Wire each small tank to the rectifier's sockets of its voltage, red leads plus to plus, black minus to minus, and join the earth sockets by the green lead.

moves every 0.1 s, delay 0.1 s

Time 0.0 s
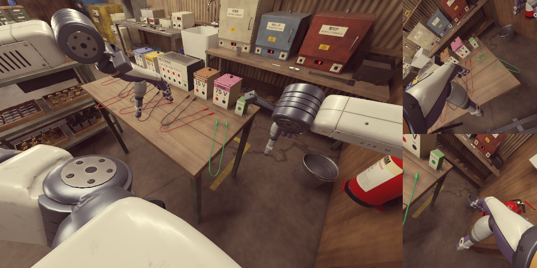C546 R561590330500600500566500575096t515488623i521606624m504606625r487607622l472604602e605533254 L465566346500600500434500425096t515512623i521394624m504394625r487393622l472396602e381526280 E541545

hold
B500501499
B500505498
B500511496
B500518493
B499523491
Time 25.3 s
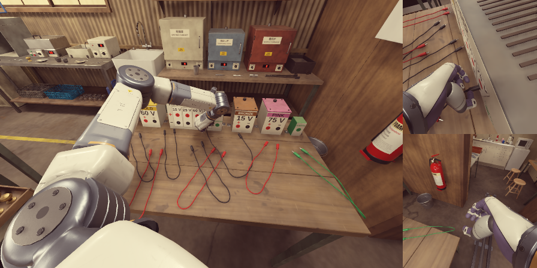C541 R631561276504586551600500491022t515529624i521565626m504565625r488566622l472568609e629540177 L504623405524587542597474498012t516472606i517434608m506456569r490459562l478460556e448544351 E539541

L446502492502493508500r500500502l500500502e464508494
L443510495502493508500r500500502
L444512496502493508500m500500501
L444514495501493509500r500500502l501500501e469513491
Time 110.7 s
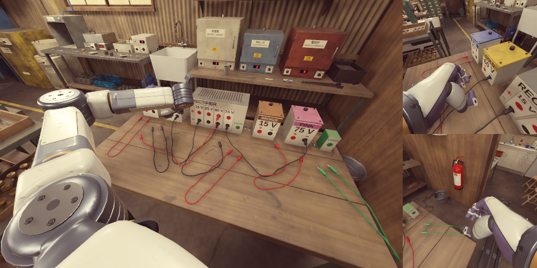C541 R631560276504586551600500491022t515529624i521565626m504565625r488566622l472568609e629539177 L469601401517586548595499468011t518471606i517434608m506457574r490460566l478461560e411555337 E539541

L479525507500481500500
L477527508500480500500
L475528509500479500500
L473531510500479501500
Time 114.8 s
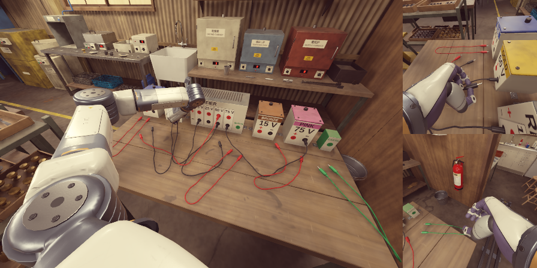C541 R631560276504586551600500491022t515529624i521565626m504565625r488566622l472568609e629539177 L476611406510587548599485506001t518466606i520443608m506456563r490458557l478458551e426557345 E539541

L554495495501516492500r500499499
L552498495501516492500
L547508495500516493500
L540519496500515494500
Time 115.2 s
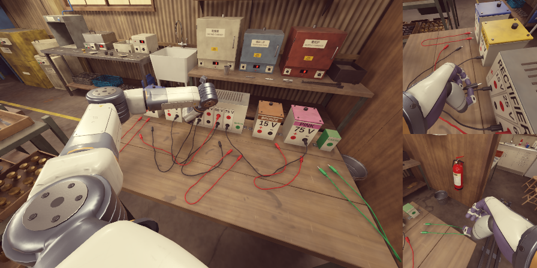C541 R631560276504586551600500491022t515529624i521565626m504565625r488566622l472568609e629539177 L498610404529585544596475485001t518466606i518443608m506455562r490457556l478458551e433558348 E539541

L528532498500510495500t501493497i502508496
L518539499500506497500t501491496i502509495
L508535499500503498500t501489495i502511494
L503526499t501491495i501509494
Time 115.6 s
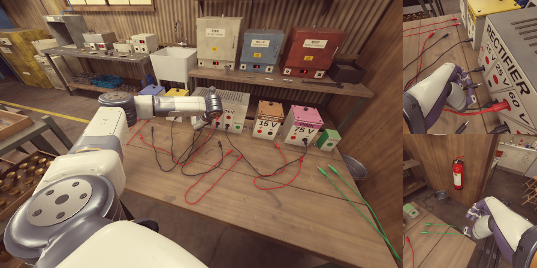C541 R631560276504586551600500491022t515529624i521565626m504565625r488566622l472568609e629539177 L507623403537583541592471475001t518466606i519444608m506455562r490457556l478458551e437563349 E539541

L500514500t500493497i501507496r499499500
L499505500
hold
hold
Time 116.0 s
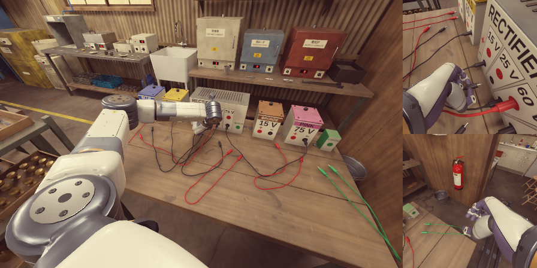C541 R631560276504586551600500491022t515529624i521565626m504565625r488566622l472568609e629539177 L507627403538583541592471474001t517466606i519444608m506455562r490457556l478458551e437565348 E539541

hold
L501499507498500501500
L503498513497499501500
L504499515
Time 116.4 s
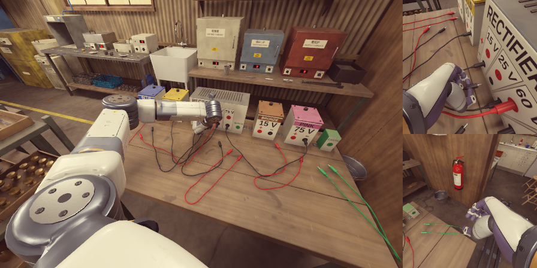C541 R631560276504586551600500491022t515529624i521565626m504565625r488566622l472568609e629539177 L507626405537584539592471475001t517466606i519444608m506455562r489457556l478458551e439564349 E539541

L504500513
L503500511
L503499509
L502500506
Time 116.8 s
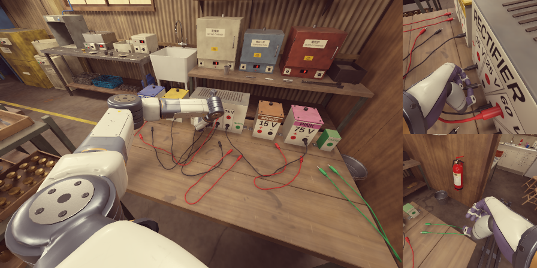C541 R631560276504586551600500491022t515529624i521565626m504565625r488566622l472568609e629539177 L508627410537584539593471476001t517466606i519444608m506455562r489457556l478458551e442565350 E539541

L502500504
L501500503
hold
Lt502491496i502509495
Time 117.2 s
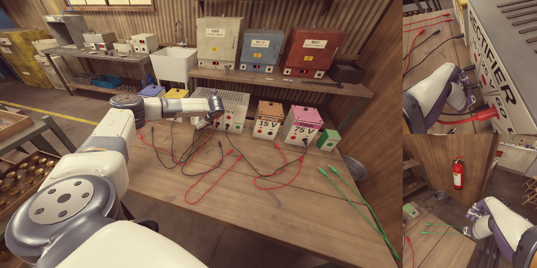C541 R631560276504586551600500491022t515529624i521565626m504565625r488566622l472568609e629539177 L509626411537585539593471476001t516466606i519444608m506455562r489457556l478458551e443565350 E539541

Lt502489495i502510494
Lt503488494i503512493
Lt503486493i503513492
Lt503485492i503514491
L501500503501500500500t504479486i505520485m500500501
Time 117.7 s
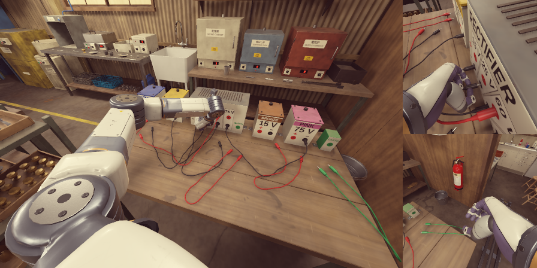C541 R631560276504586551600500491022t515529624i521565626m504565625r488566622l472568609e629539177 L509626411537584539593471476001t516465606i518444608m506455562r489457556l478458551e443565350 E539541

L503501505502500500500t505476484i506522483
L504500507502500499500t505475483i506524482
L505500508
L505499509
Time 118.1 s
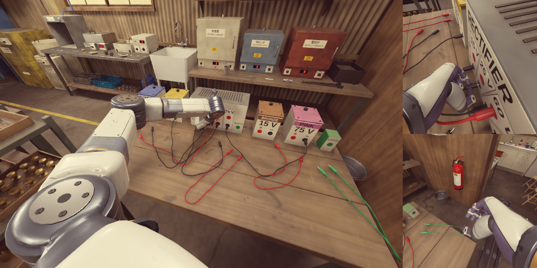C541 R631560276504586551600500491022t515529624i521565626m504565625r488566622l472568609e629539177 L509627412537584540592471475000t516464606i518443608m506455563r489457556l478458551e444565350 E539541

L505499511
L506499512
L506499512
L505499512
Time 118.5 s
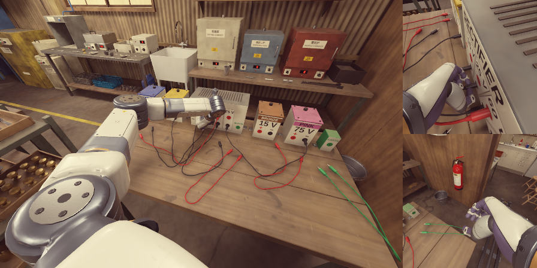C541 R631560276504586551600500491022t515529624i521565626m504565625r488566622l472568609e629539178 L510627414536584540593471476000t516464605i518443609m506455563r489457556l478458551e446565351 E539541

L505500513
hold
L505500512
hold
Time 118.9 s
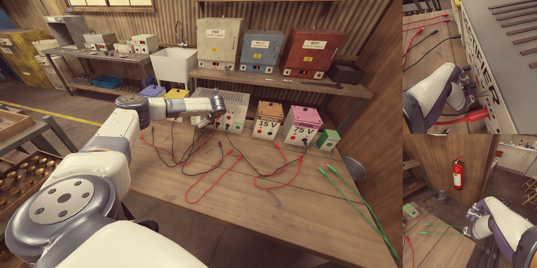C541 R631560276504586551600500491022t515529624i521565626m504565625r488566622l472568609e629539179 L511627415536584541593471477000t514463605i518442609m506455563r489457556l478458551e447566352 E539541

hold
L502500504e497494500
L499500498t506481489i505521486e492495499
L499500497t502493497i502508496
L499500497t499501500i500499500
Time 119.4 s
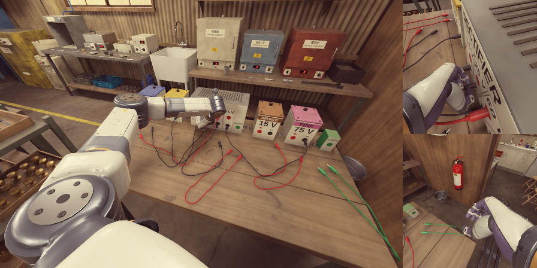C541 R631560276504586551600500491022t515529624i521565626m504565625r488566622l472568609e629539177 L510627413537583541593471476000t515464606i518443609m506455563r489457556l478458551e444564350 E539541

Lt499503499i500497500
L500499498t499505499i499495499
L497494496500500500500t501509500i499492498m500501505r500502503l501502504
L493486494500498501500t502505501i499492498m500500506r500501503l500501503
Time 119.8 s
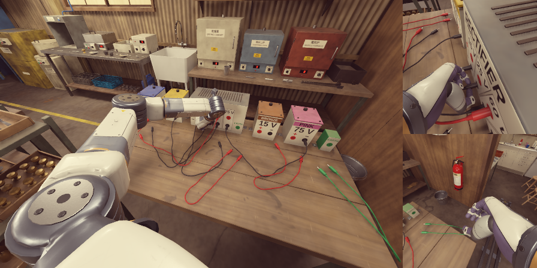C541 R631560276504586551600500491022t515529624i521565626m504565625r488566622l472568609e629539177 L510626412537583541592471475006t514468605i518438609m506455563r489457556l478458551e444564350 E539541

L484476489500495502500i499496499m500500506r500502506l501502506
L473472485499491503500t502499501i500501500m500500505r500501503l500501503
L460479484499487505500m500501505l500500503
L451490485499485506500t501500500r500500502l500500502
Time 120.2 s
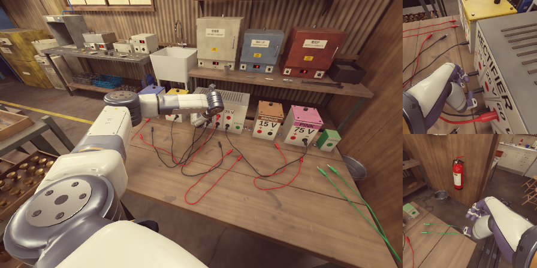C541 R631560276504586551600500491022t515529624i521565626m504565625r488566622l472568609e629539177 L502618408531585543595474483012t517472606i517434608m506456571r490459562l478461556e436561349 E539541

L446501487499485506500
L446507488499485505500r500500502
L446511489500485506500r500500502l501500501
L446512489500485506500l501500501
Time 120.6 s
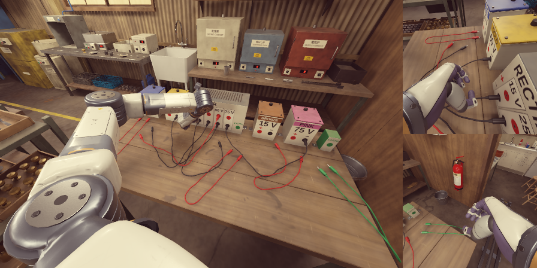C541 R631560276504586551600500491022t515529624i521565626m504565625r488566622l472568609e629539177 L481618403515587547598481504011t517472606i517434608m506456574r490459564l478461558e425560345 E539541

L445512490499485506500r500500502
L445512489499485506500
L446511490499485505500r500501501
L446511489499485505500
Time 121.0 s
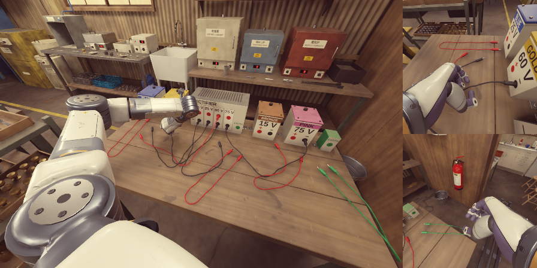C541 R631560276504586551600500491022t515529624i521565626m504565625r488566622l472568609e629539177 L458623399499588548597489524011t517472606i517434608m506456574r490459566l479461559e416561340 E539541

L445511490499485506500
L446512490500485506500
L449511491500486505500
L453510491499487505500
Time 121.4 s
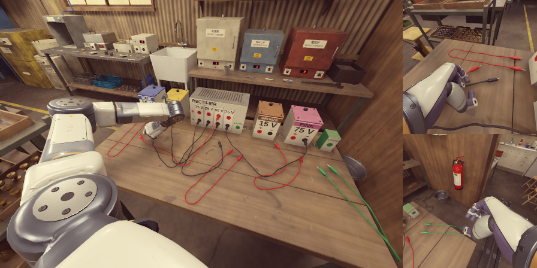C541 R631560276504586551600500491022t515529624i521565626m504565625r488566622l472568609e629539177 L436627395482587546590496543011t517472606i517434608m506456574r490460566l479461559e408560334 E539541

L464507493499490504500
L475505495500493503500
L488503498500496501500
hold
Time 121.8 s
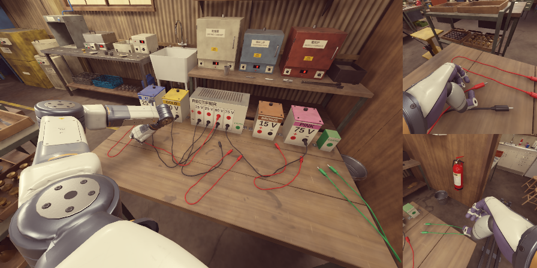C541 R631560276504586551600500491022t515529624i521565626m504565625r488566622l472568609e629539177 L422630392473586543584500554011t517472606i517434608m506456574r490460566l479461559e405560332 E539541

hold
hold
L500500500
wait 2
L497502505
L494505509
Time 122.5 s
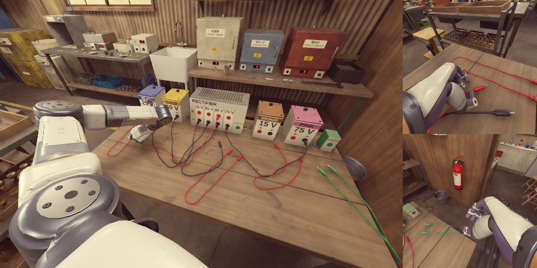C541 R631560276504586551600500491022t515529624i521565626m504565625r488566622l472568609e629539177 L422630392472586542584500555011t517472606i517434608m506456574r490460566l479461559e405560332 E539541

L493510511
L494513510501500500500
L496514507
L498512504t500495500i500505500
